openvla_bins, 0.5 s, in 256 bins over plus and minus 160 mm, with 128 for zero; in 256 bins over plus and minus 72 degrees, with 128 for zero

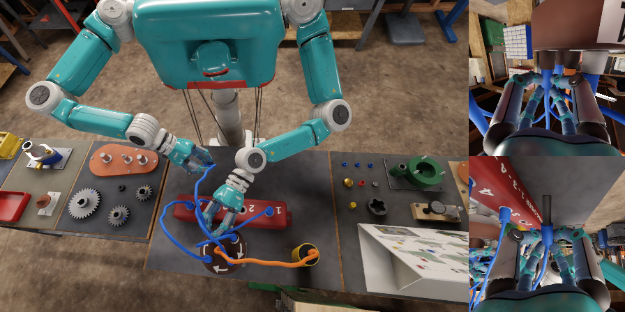R -86 33 695, 74 48 47, 64 -73 -26, 15, tips 0 -17 122, 18 0 121, 0 12 122, -10 0 122. L -59 196 574, -48 87 -12, 74 47 47, 15, tips 0 16 122, 16 0 123, 0 -12 123, -12 0 123. Base. Camera 1628, -8 -46 -89

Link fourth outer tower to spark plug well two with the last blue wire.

128 128 128 128 128 128 2 128 128 128 128 128 128 128 128 128 128 128 128 128 124 122 127 128 128 0 128 128 128 128 128 128 128 128 128 128 128 128 128 128 128
